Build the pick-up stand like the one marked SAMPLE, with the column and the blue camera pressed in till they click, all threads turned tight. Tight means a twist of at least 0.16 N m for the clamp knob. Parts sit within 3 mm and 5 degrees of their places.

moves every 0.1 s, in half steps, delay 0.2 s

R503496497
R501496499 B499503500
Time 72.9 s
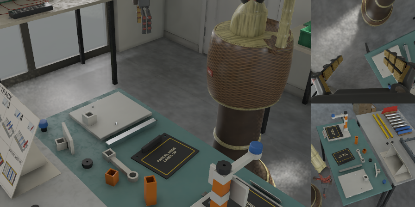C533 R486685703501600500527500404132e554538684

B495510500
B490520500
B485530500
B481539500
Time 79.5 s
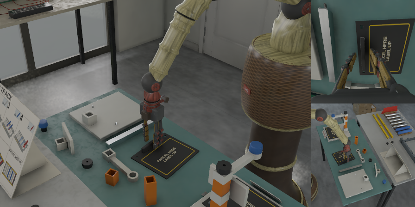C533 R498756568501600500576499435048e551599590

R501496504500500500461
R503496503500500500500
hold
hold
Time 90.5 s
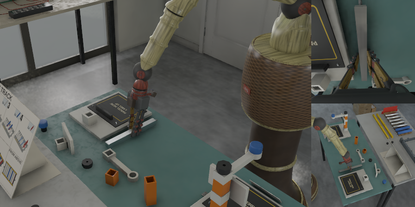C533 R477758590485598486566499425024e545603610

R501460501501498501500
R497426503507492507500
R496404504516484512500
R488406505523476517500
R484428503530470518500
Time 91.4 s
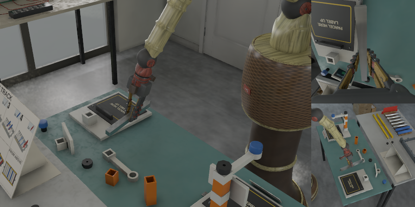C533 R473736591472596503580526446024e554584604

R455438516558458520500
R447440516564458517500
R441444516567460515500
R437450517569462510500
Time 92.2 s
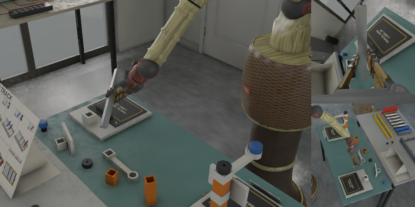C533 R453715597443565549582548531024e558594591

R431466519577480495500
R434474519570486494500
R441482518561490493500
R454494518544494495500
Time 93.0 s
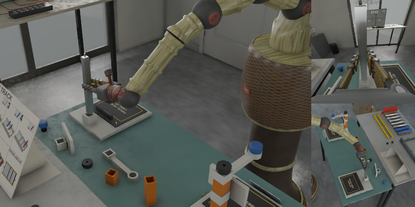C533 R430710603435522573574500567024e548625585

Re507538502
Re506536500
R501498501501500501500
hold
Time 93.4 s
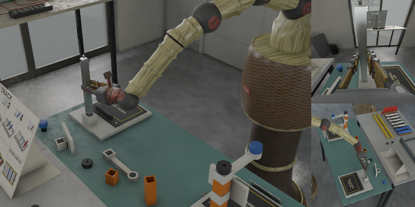C533 R430710603434521572574500567024e548626586

R503496503
hold
hold
hold
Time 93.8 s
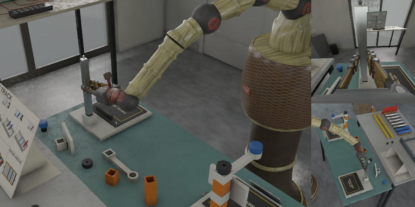C533 R429710603434520573574500567024e548626586

hold
hold
R501502504
R500508506
R500514506
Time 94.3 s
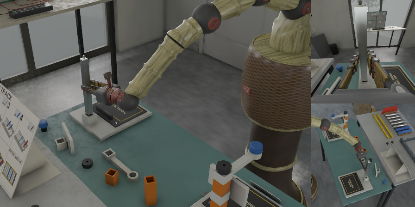C533 R429711603434521573574500567024e548627586

R501514504
R503518503
R503526503
R503540503
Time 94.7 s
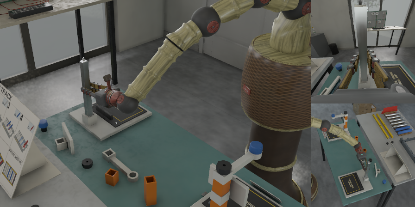C533 R429714603434520573574499567024e548630586

R503544503
R503538503e510570508
R503526503
R503518503
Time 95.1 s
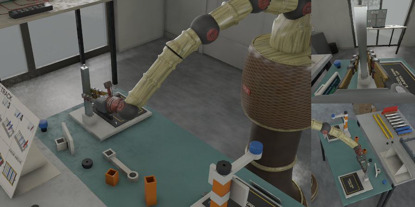C533 R429723603434520573574500567024e548640586

R504520502
R503522503
hold
R504522504497498497500
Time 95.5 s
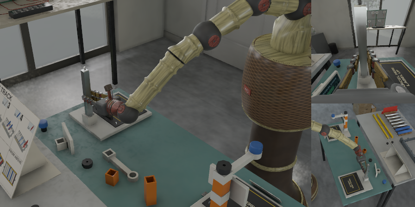C533 R429724603434519573574500567024e549644586

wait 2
R503512503
R503506503
R503498503
R503492503
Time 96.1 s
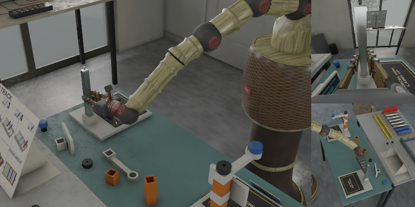C533 R429724603434518573574500567024e549645586

hold
hold
hold
hold
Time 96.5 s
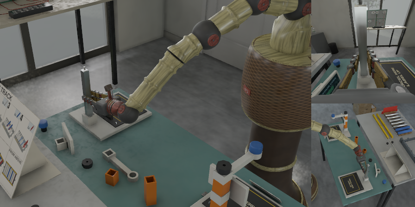C533 R429724604434520573574500567024e549642586

hold
R501492501499500499519
hold
hold
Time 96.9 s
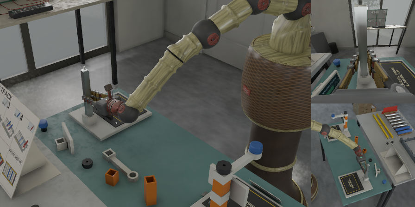C533 R429724604434520573574500567024e549641586

hold
R506498503
hold
hold
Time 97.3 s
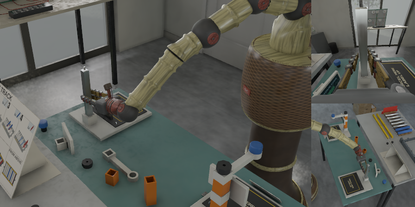C533 R429723603434521573574499567041e549641586

hold
R509496498
R519492485
R536484468500500500527
R551476452
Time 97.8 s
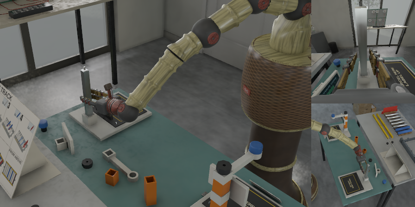C533 R430723603434521572574499567044e549640585

R555472442499500496500
R551472440498498491500
R549476432495494483500
R558490412493488474500
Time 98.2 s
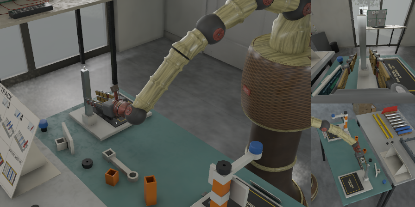C533 R439719592434522572573498568049e554631579

R566498391491482463500
R572506383489476456500
R572506383487472453500
R572508383487468453500
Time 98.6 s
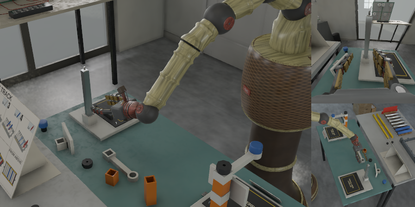C533 R450718573433538564565488575071e560615571

R572506380485466454500
R572506380485464454500
R572506380485464457500
R574506379484462458500
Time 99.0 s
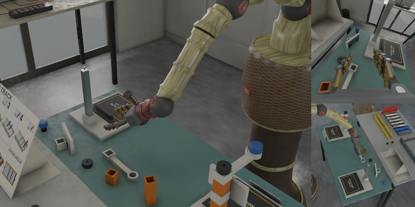C533 R464721549437563545542479588071e567601565

R575508381482460462500
R572502380481456464500
R574502382479456465500
R572504380479456468500
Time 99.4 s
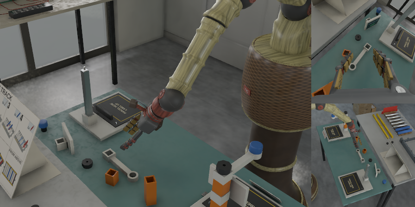C533 R478723525448582522512481598071e572592561

R568504390480460472500
R559504404484468479500
R545500424488478487500
R534500451
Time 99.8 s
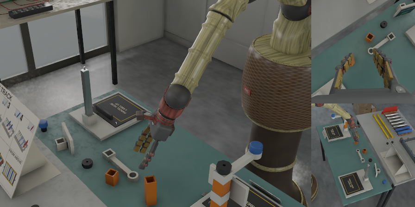C533 R492724502463593498481494598071e574588558

R518496473494496497500
R509496489
hold
hold
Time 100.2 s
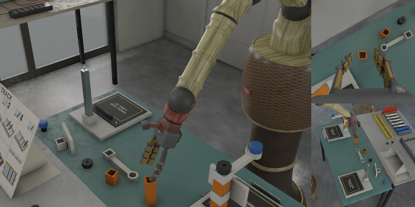C533 R497725492467594492475499597071e575589555

hold
R503496503
hold
R503496503
hold
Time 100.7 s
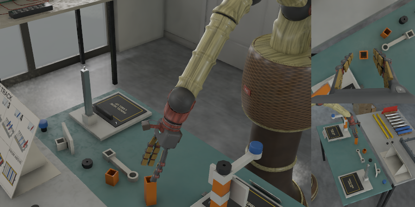C533 R497725492467594492474500597070e575589556

hold
hold
hold
R501494504
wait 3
R501512504
R501526504
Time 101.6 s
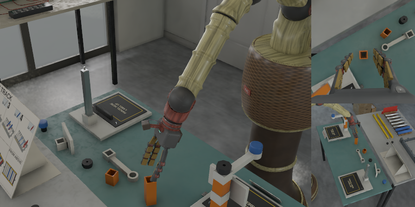C533 R497725492467594492474500597070e575589556

R503544506
R500546503501502501480
R501544504
R501532501
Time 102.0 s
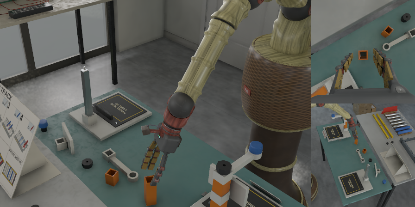C533 R497733493467594492475499597071e573595554

R501514501
hold
hold
R503496503500500500460
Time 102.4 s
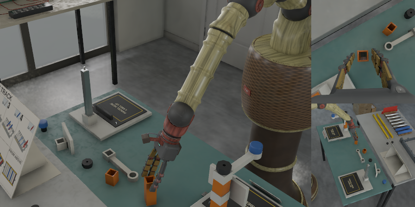C533 R497738492467594493475499597051e573599553

R503496503500500500460
R501496501500500500460
R500496503499500501460
R501496504
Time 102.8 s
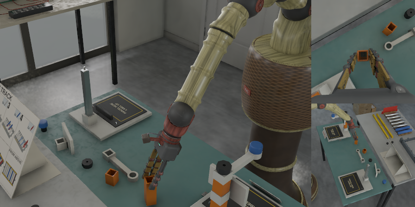C533 R497738492467594493475499597036e573599553

hold
R503494503
R503480503
R500460503
